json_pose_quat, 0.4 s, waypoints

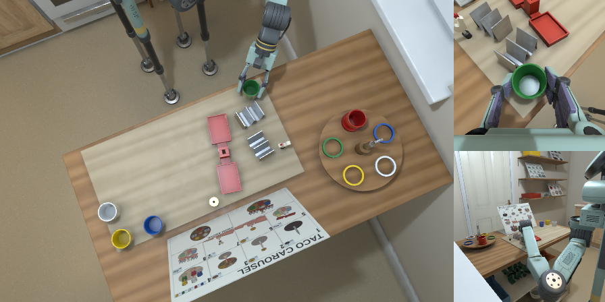R 591 0 51, 32 -57 -76, -87 -50 0, 55. Base. Camera 849 -309 1120, -13 11 -99, 62 78 0
{"arm": {"position": [0.591, 0.000, 0.051], "rotation": [0.176, 0.811, -0.468, 0.302], "gripper": 0.055}, "base": [0.000, 0.000, 0.000]}

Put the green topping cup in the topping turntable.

{"arm": {"position": [0.611, 0.016, 0.108], "rotation": [0.166, 0.827, -0.442, 0.307], "gripper": 0.047}}
